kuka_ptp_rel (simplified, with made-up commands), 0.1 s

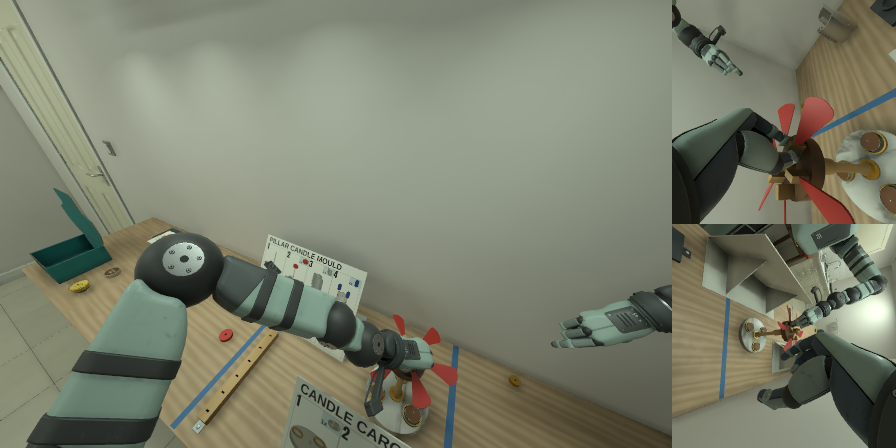R joints 158 55 2 78 39 -76 -172, 442 -437 321, 35 11 -93, -28 96 1, 33, tips 13 7 104, 13 71 105, 5 36 62, -9 34 55. L joints 120 5 57 111 13 14 -74, 419 -142 227, 31 -13 -94, -8 98 -16, 0, tips 13 -29 104, 13 -46 106, 6 -37 53, -9 -37 47. Torso joints 791. Base. Camera 144 4 748, 86 7 -51, 8 -100 0

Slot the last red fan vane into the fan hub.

R: PTP_REL {A1 0.07, A2 0.01, A3 -0.03, A4 0.05, A5 0.03, A6 0.02, A7 -0.01}
R: GRIP(33.9)
L: GRIP(0.9)
L: SET_thumb({thumb_x 0.3, thumb_y 1.1, thumb_z 0.2})
